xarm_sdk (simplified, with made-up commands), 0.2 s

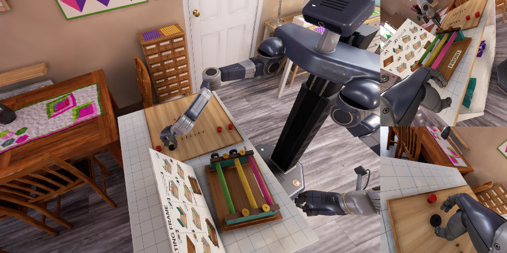R 685 -216 908, 0 0 -100, 44 -90 0, 47, tips 15 16 125, 24 77 125, 6 78 126, -10 40 66, -21 39 60. L 384 362 963, 0 0 -100, -64 77 0, 32, tips 15 -23 124, 24 -70 125, 6 -70 125, -10 -40 66, -21 -39 59. Base. Camera 805 379 1715, -25 -60 -76, -87 49 -10
right.set_servo_cartesian([685.2, -216.2, 907.9, 179.9, 0.1, 25.8])
right.set_gripper_position(413)
right.move_thumb(14.9, 16.1, 124.7)
right.move_index(23.5, 77.4, 125.3)
right.move_middle(6.2, 78.1, 125.6)
right.move_ring(-9.6, 40.4, 65.8)
right.move_little(-21.5, 38.6, 59.8)
left.set_servo_cartesian([384.5, 362.2, 963.4, -179.9, 0.0, -140.0])
left.set_gripper_position(285)
left.move_thumb(15.4, -23.1, 124.2)
left.move_index(24.2, -70.4, 125.1)
left.move_middle(6.5, -70.3, 125.4)
left.move_ring(-9.8, -39.7, 66.4)
left.move_little(-21.2, -38.9, 59.5)
base.move(0.0, 0.0, 0.0)

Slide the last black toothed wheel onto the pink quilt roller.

right.set_servo_cartesian([685.2, -216.4, 890.1, 179.9, 0.0, 25.9])
right.set_gripper_position(396)
right.move_thumb(14.9, 19.0, 124.7)
right.move_index(23.5, 75.4, 125.3)
right.move_middle(6.2, 75.7, 125.6)
right.move_ring(-9.6, 40.3, 66.0)
right.move_little(-21.3, 38.6, 59.8)
left.set_servo_cartesian([384.2, 362.2, 962.0, -179.9, 0.0, -140.0])
left.set_gripper_position(282)
left.move_thumb(15.9, -22.8, 124.2)
left.move_index(24.1, -69.6, 125.8)
left.move_ring(-9.8, -39.8, 66.5)
left.move_little(-20.9, -39.1, 58.6)
base.move(-0.1, -0.1, 0.0)
